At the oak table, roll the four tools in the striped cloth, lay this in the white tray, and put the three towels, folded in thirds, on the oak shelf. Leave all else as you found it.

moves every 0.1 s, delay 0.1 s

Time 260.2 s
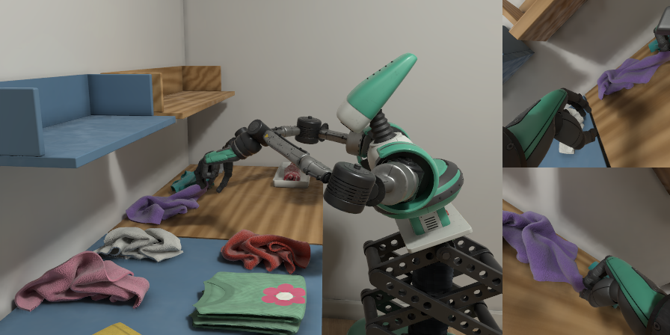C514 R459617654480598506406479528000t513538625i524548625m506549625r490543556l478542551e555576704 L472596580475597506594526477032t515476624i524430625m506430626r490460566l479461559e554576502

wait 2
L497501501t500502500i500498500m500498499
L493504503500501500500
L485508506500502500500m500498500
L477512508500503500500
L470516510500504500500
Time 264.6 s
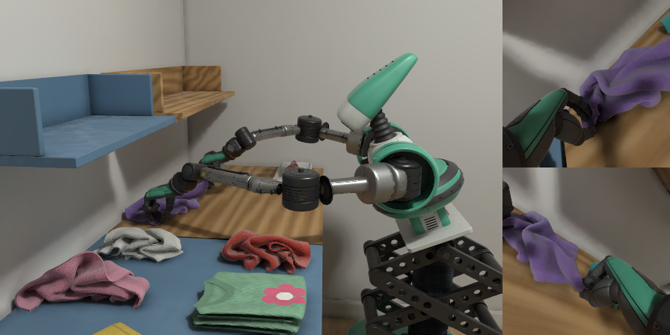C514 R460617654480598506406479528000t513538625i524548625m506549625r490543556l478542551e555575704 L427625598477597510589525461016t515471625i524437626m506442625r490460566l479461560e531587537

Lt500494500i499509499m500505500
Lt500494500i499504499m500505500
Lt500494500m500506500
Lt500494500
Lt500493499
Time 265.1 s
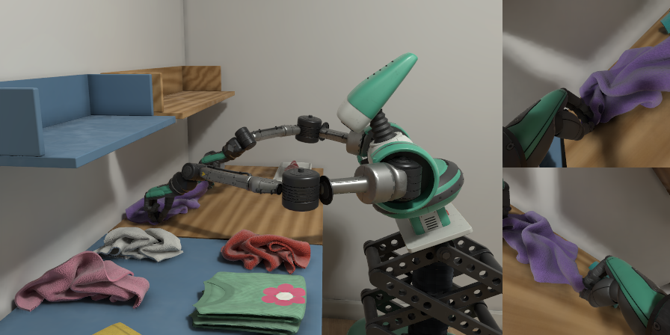C514 R460617654480598506406479528000t513538625i524548625m506549625r490543556l478542551e555575704 L427625598477597510589525461001t515462625i524442626m506450626r490460566l479461560e531587537

Lt499492499
Li500503499m500502499
Lt501485494i498510497m499508496r500500499l500500499
Lt503473486i497516493m498515491r500500497l500500497
Lt504463480i495522491m497519488
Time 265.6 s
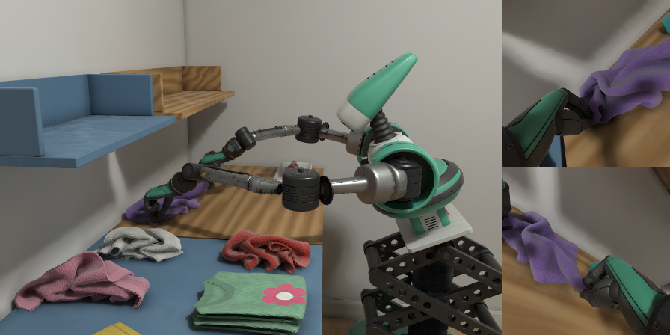C514 R460617654480598506406479528000t513538625i524548625m506549625r490543556l478542551e555575704 L427625598477597510589525461000t515458626i524442626m507451627r490460566l479461559e531587537

Lt503467483r500500497l501500497
Lt503470484m498512492r500500497l501499498
Lr500500497l501499498
Lm499508495r500500497l500500498
Li494517492r500500497l500500498
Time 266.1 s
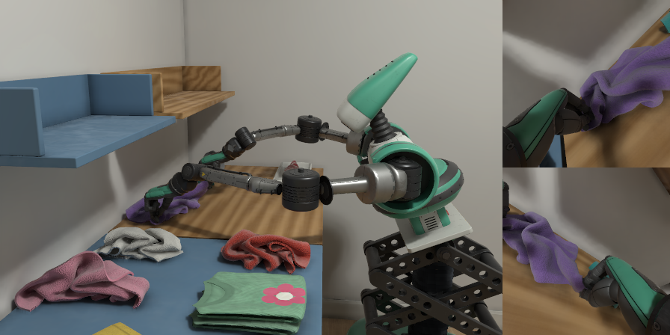C514 R460617654480598506406479528000t513538625i524548625m506549625r490543556l478542551e555575704 L427626598477597510589525461000t516447622i525447625m505461621r491460560l479460555e531587537

Ll500500498
Lr500499498l500499498
L501502500t503479487i494510495
Lt502483489m499505496r499499499l500499499
Lr499499499l500499499
L500503499r499499499
Li495511495r500498499
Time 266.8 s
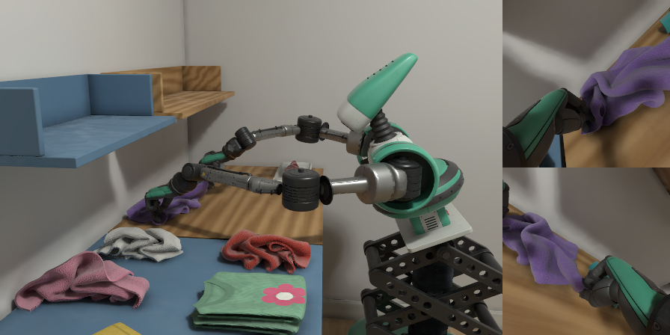C514 R460617654480598506406479528000t513538625i524548625m506549625r490543556l478542551e555575704 L427626598477597510589525461000t516439618i524453623m505464619r490459557l478459552e531587537

hold
Li496512494
Lt505484490m499503498
hold
hold
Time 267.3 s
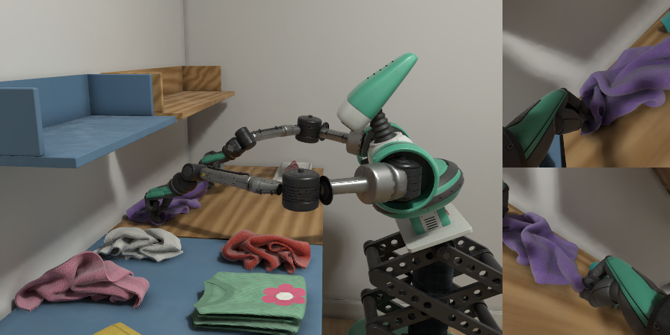C514 R460617654480598506406479528000t513538625i524548625m506549625r490543556l478542551e555575704 L427626598477597510589525461000t515438618i523452624m505465618r490457556l478458551e531587537

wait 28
L502497500
L502492500
L502489500
L502488499
L502492499
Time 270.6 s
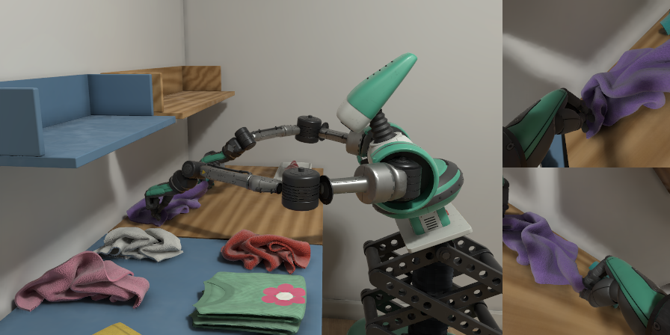C514 R459617654480598506406479528000t513538625i524548625m506549625r490543556l478542551e555575704 L428623598477597510589525461000t516438618i524453623m505465618r490457556l478458551e531586536

L501496500
hold
hold
hold
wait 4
L501499500500500499500t503489493i496508496m500500499
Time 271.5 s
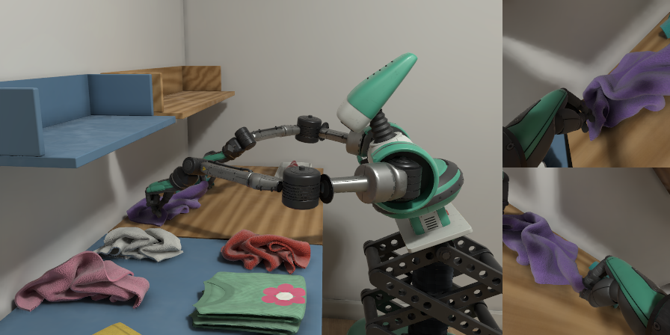C514 R460617654480598506406479528000t513538625i524548625m506549625r490543556l478542551e555575704 L428621597477597510589525461000t516438618i524453623m505465618r490457556l478458551e531586536

Lt501509502i499497500m502485505r500501502l501502502
L501497499499500498500t500530506i502483502m503469508r500502507l500501504
L502496498498500496500t500537507i501481502m502467507r500502509l500502505
L502495498498500495500t500536509i501480502l500501504
L503495499498500495500t499536510r500500504l500500502
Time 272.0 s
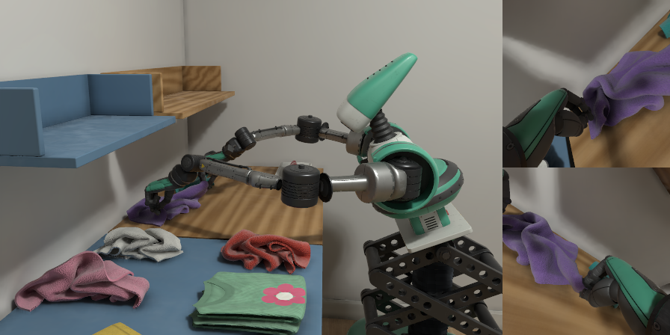C514 R460617654480598506406479528000t513538625i524548625m506549625r490543556l478542551e555575704 L429620597482598508590520461000t516441614i523449621m505456615r490460564l478460556e531585537

L503495498497500495500t499537510i502479504m501477510l500500502
L503494498497500494500t498538509i503478506m501478509
L502494499498500495500m500478510l501501502
L502495500498500496500t498538509i504477507m500478510l501500502
L502497499499500497500t498521504i500491502m500483506
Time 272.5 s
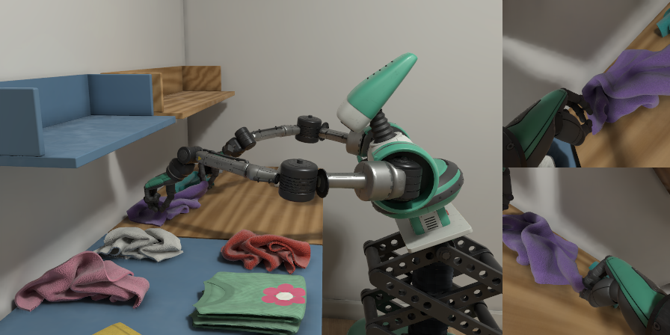C514 R460617654480598506406479528000t513538625i524548625m506549625r490543556l478542551e555575704 L430618596490599504591511460003t516459619i525436625m505444619r490459566l478461558e530582541

L502498499499500498500
hold
Li499500499m501499500
L500500500
Lt501499501i499501499
hold
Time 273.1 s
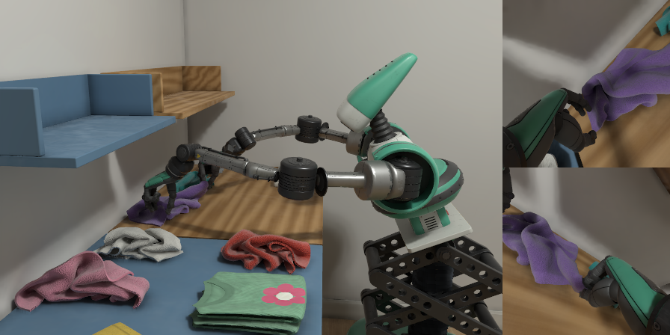C514 R460617654480598506406479528000t513538625i524548625m506549625r490543556l478542551e555575704 L431617596493600503591507460037t514480623i525427626m506428625r490459566l479461560e529581543

hold
Le499511502
L501500501e498519503
Le498520505
Le499518506
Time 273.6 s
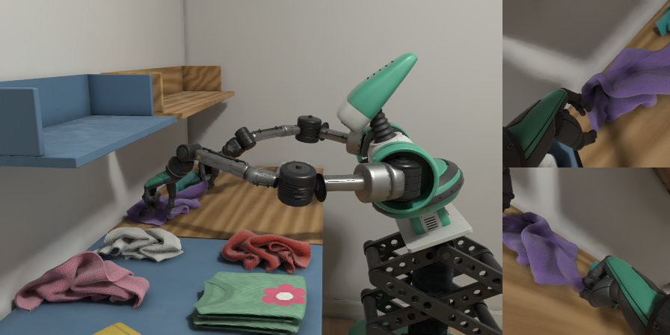C514 R460617654480598506406479528000t513538625i524548625m506549625r490543556l478542551e555575704 L431618596493600503591507460036t515479624i524428626m506428625r490459566l479461560e529585544

Le499517508
L501500500e499517510
Le500516511
Le500515512
Le500515513
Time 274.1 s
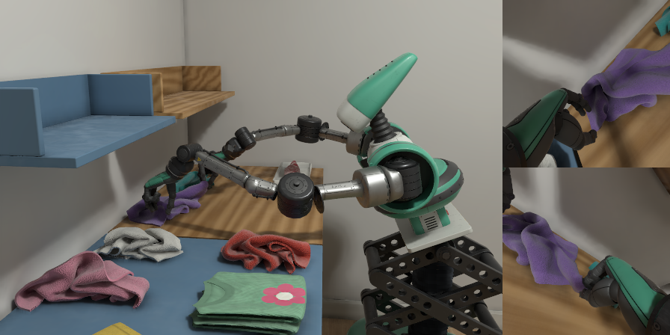C514 R459617654480598506406479528000t513538625i524548625m506549625r490543556l478542551e555575704 L431617596493600503591508460036t515479624i524428626m506428625r490459566l479461560e529594548

L501500501e500514515
Le500512516
Le501511517
Le501510518
L500500501i500501500e501508519
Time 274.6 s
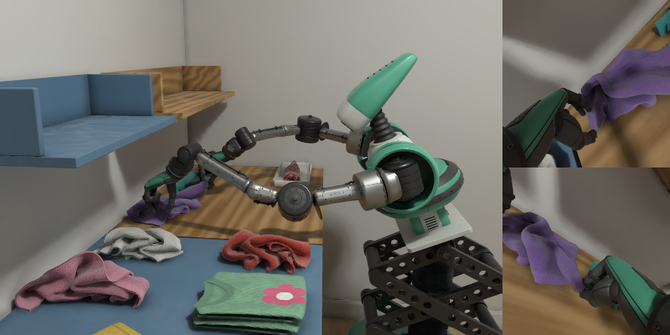C514 R460617654480598506406479528000t513538625i524548625m506549625r490543556l478542551e555575704 L431617596493600503591508460036t515479624i524428626m506428625r490459566l479461560e529601556

L497502501499503499500t500498500i500502500m500501500e499498516
L494505500499506498500t501491499i499505499m500504499r500500498l500500498e496486512
L491507500499508497500t500497500i500502500m500501500r500500499l500501500e496476509
L490508501499508498500t500501500i500499500r500501500e496469509
L491510500498507498500m500499501r500500501l500500501e498457511
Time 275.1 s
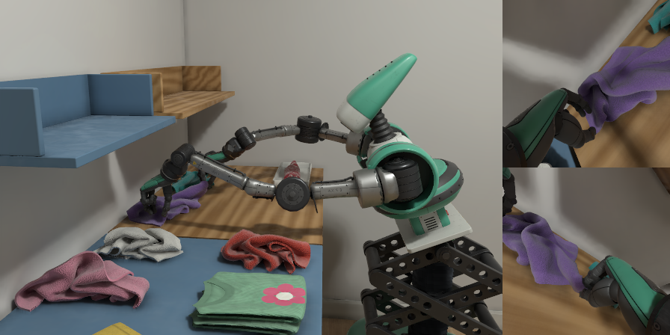C514 R460617654480598506406479528000t513538625i524548625m506549625r490543556l478542551e555575704 L428620596497600503588504452028t515474624i524431625m506430625r490460565l479461559e529598563

L495510500499506499500e500455511
L499512499499503499500e502476506
L500512499e501497501
L499509499500500500500e500504500
hold
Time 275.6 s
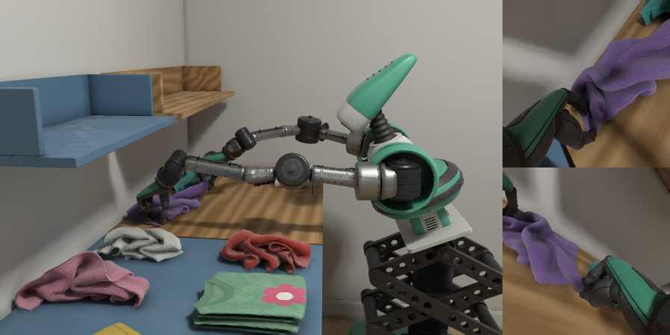C514 R460617654480598506406479528000t513538625i524548625m506549625r490543556l478542551e555576704 L426626596499600501584502446032t515477624i524430625m506429625r490460566l479461560e528583567

L501502500
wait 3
L500503500m500499500
Lt500501501
hold
Li500499500
hold
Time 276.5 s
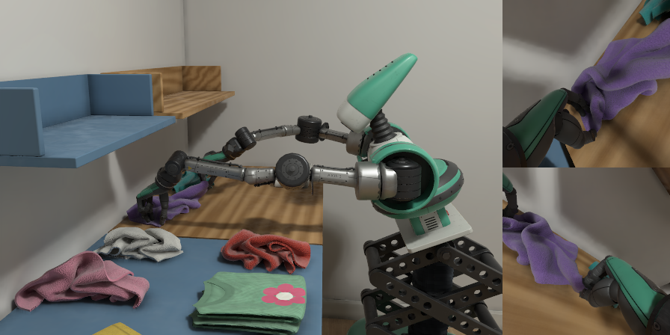C514 R460617654480598506406479528000t513538625i524548625m506549625r490543556l478542551e555575704 L426626596498600501584502446032t515477625i524429625m506429625r490460566l479461560e528583567

Lt500496500i500502500m500502501
Lt500494499i500504500m500504500
Lt500494499m500505500
Lt500494500i500505500m500505500
Li500505500m500505500
L501503499t500496500i500505500m500505500
Lt500495500i500505500m500505500
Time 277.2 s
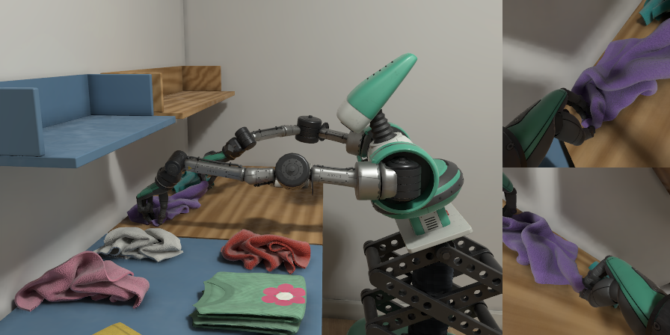C514 R460617654480598506406479528000t513538625i524548625m506549625r490543556l478542551e555575704 L426626596498600501584502446019t515470625i524435625m506436625r490460566l479461560e528583567

Lt500495500i500505500m500505500
Lt500495500i500505500m500505500
Lt501494500i500506500m500505500
Lt501494499i500506499m500505500
Lt501494499i500507499m500505500
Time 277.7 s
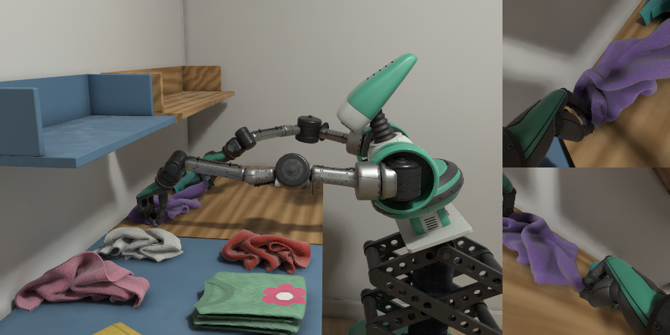C514 R460617654480598506406479528000t513538625i524548625m506549625r490543556l478542551e555575704 L426626596498600501584502446006t514464625i524442626m506443625r490460566l479461560e528584567

Lt500493500i500507500m500505500
Lt500498500m500506500
Li499508498m500501499
Lt501487496i498507497m499506497
Lt503473490i496512495m499511494r500500497l500500498
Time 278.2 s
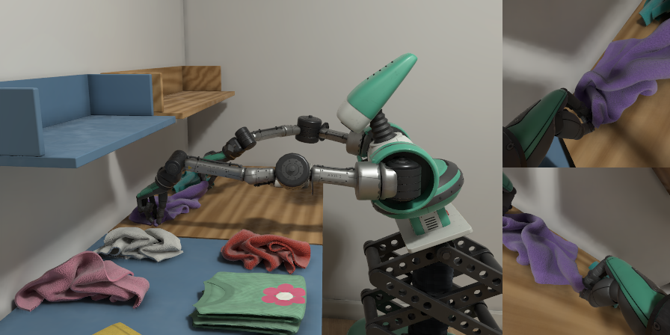C514 R460617654480598506406479528000t513538625i524548625m506549625r490543556l478542551e555575704 L426626596498600501584502446002t514465626i525448626m507446626r490460566l479461560e528583567

Lt505461482i494517492m498517491l501500497
Lt505460480i494519491m498518490r500500497
Lr500500497l501499497
L500504500t505461480r500500497
L500503500r500500497l500500498e500507498
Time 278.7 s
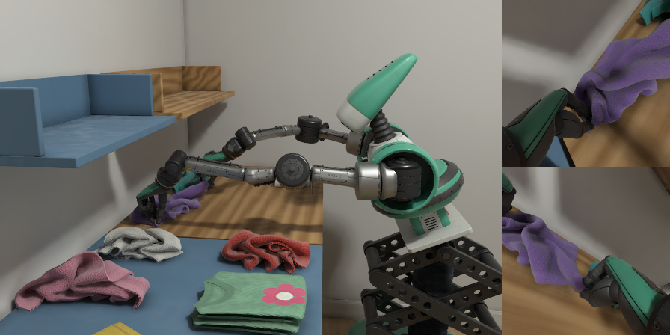C514 R460617654480598506406479528000t513538625i524548625m506549625r490543556l478542551e555575704 L426626596498600501584502446000t515462625i525448626m508447626r490460562l479460556e528583567

L500501500501499501500r500500497l500500498e498522491
R500500501 L502498500502498502500l500500498e500537482
R502499501 L507491499502496504500r500499497l500499498
R505498502500499500500 L514486498503494506500l500499498
R508495503500498501500 L522482497504492507500
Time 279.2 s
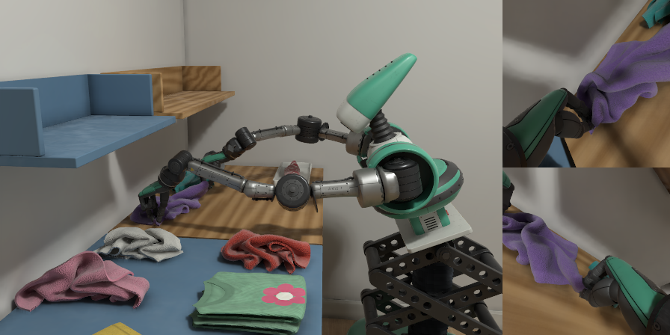C514 R460617654480598506406479528000t513538625i524548625m506549625r490543556l478542551e555575704 L427624596495600503585506448000t514461625i525448626m507447626r490459558l479460553e528596561

R511494504501498502500 L530483496504491507500r499499499l500499499
R513494503501497503500 L536485495504491507500
R514493503501496503500 L539485494504491507500r499499499
R516491503501496503500 L540484494503491507500r500498499
R495504496500501498500 L499499499501500500500
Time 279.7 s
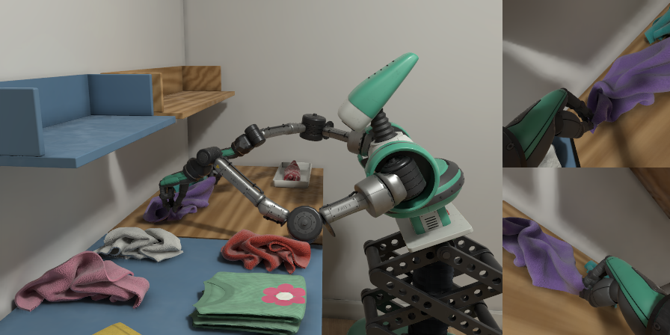C514 R467613657475597506406475523000t513538625i524548625m505549625r490543556l478542551e559574710 L440617595482598507590519461000t514461625i525448626m508447626r490458556l478458551e535616548

L500495500
L499499498
hold
hold
L499501499
Le499495493
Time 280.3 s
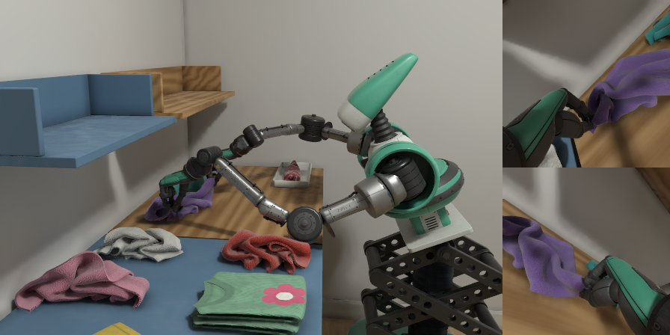C514 R465615656477597506406477524000t513538625i524548625m505549625r490543556l478542551e558575709 L440615595481598508590520461000t514461625i525448626m508447626r490457556l478458551e535616548

L498501499e499493488
Le499492488
R501499501500500501500
hold
hold
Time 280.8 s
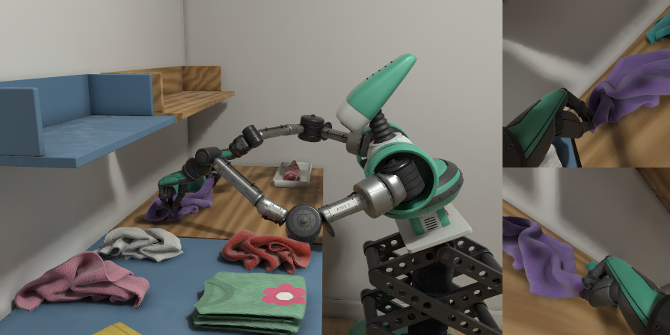C514 R464615656477597506406476524000t513538625i524548625m505549625r490543556l478542551e558575709 L439615594482598508590520461000t514461625i525448626m508447626r490457556l478458551e534614544

hold
L500499500
Le499490488
Le499482478
Le499479476
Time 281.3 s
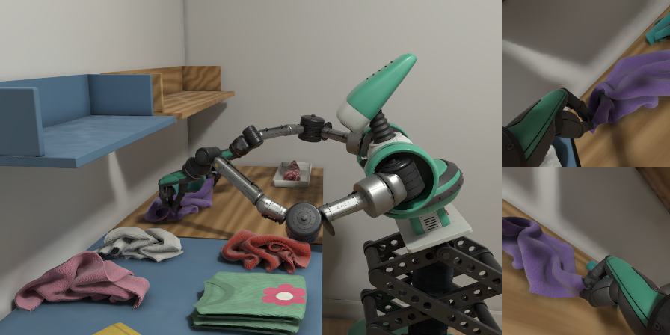C514 R464615656477597506406476524000t513538625i524548625m505549625r490543556l478542551e558575709 L439615595482598508590520461000t514461625i525448626m508447626r490457556l478458551e534612542

L500500499e500478479
Le501477481
Le501476484
L501499499e501476486
L500499499e502475488
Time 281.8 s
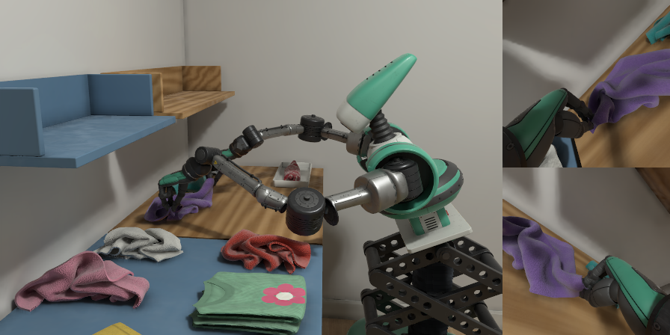C514 R464615656477597506406476524000t513538625i524548625m505549625r490543556l478542551e558575709 L439615595482598508590520461000t514461625i525448626m508447626r490457556l478458551e533600532

L500499499e502475490
Le502475492
Le503476493
L500499500e503475495
Le503475497
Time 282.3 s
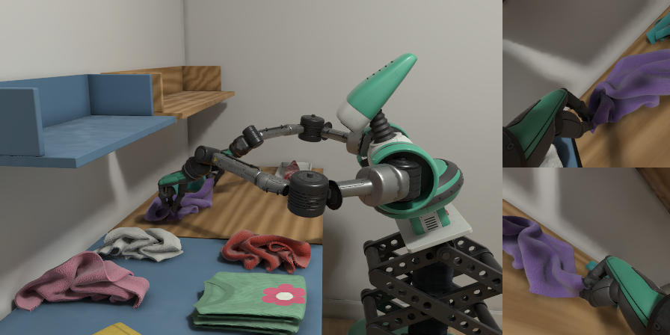C514 R464615656477597506406476524000t513538625i524548625m505549625r490543556l478542551e558575709 L439615595482598508590520461000t514461625i525448626m508447626r490457556l478458551e534587527

Le503475499
hold
L500499500500500501500e502492499
hold
hold
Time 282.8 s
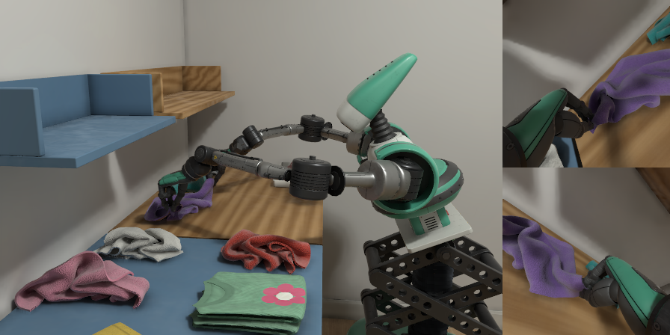C514 R464615656477597506406476524000t513538625i524548625m505549625r490543556l478542551e558575709 L439615595481598508590520461000t514461625i525448626m508447626r490457556l478458551e535577527

hold
hold
R502498500500499500500 L505498499501499500500
R505496501 L512496498501497501500
R511492503500498502500 L523492496501495503500
R516488504501497503500 L532488494502493504500
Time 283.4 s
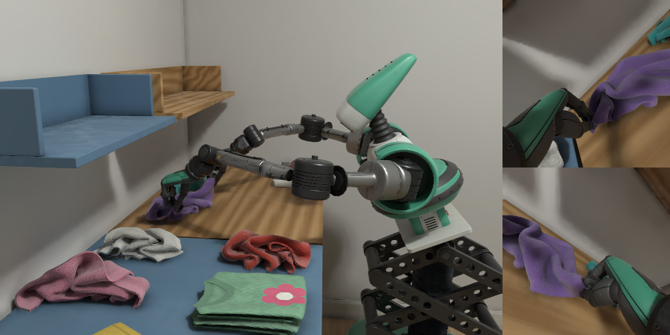C514 R465614656477597506406476523000t513538625i524548625m505549625r490543556l478542551e559575710 L441615594481598508590521463000t514461625i525448626m508447626r490457556l478458551e536577524

R522483503501497503500 L539483494502492505500
R526480502501497503500 L542480495502492505500e520491475
R528479501501497504500 L542477496501493505500
R529478501501497505500 L542476496501493504500
R529478501501497504500 L541477496501493504500
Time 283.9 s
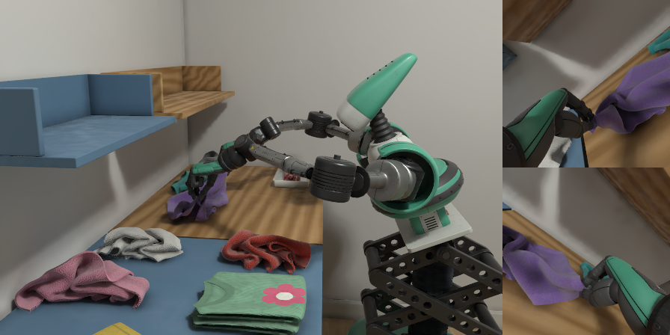C514 R478604657469595506407469517000t513538625i524548625m505549625r490543556l478542551e566573718 L462605591469595508592532477000t514461625i525448626m508447626r490457556l478458551e546573511

R528477501501498504500e518492514 L539476496501494504500m497518489
R525472500501498505500e515489509 L535471497501495504500
R523468500501499506500e514489508 L529466497501496505500
R519462500501499506500e512489505 L522461497500498505500e510488495
R516458500501499506500e510487503 L517457498500499506500e509487496
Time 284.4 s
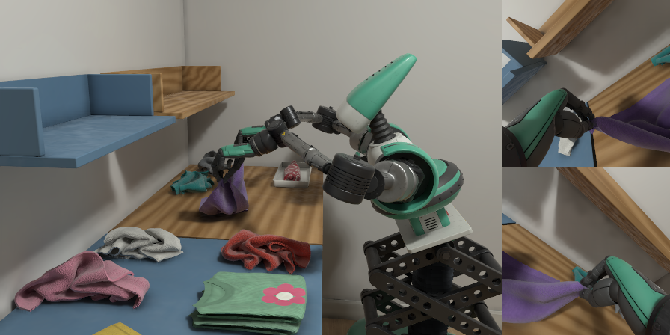C514 R491590657460591506410459514000t513538625i524548625m505549625r490543556l478542551e575569724 L480590589460591507590541486000t514461625i524448626m507447626r490457556l478458551e554571504

R515459500501500506500e509487501 L515458498501500506500e507489498
R513464500501500506500e507489501 L512463498501500506500e506493498
R509474500 L508473499e504494498
R505484500500500502500 L505483499500500502500e503494500
R502493500 L502493500500500501500e501498500
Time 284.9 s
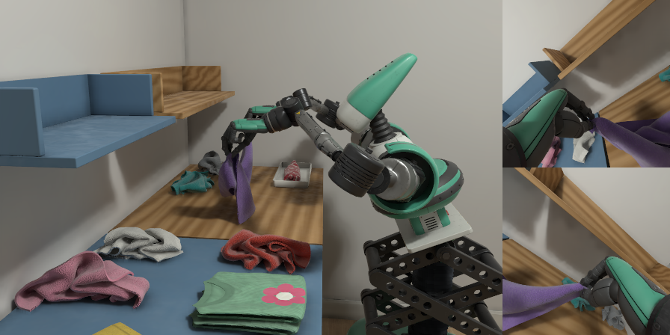C514 R497573657452587507414451513000t513539625i524548625m505549625r490543556l478542551e580563725 L486573588452587508586549487000t514460625i524448626m507447626r490457556l478458551e557566503

hold
hold
hold
hold
hold
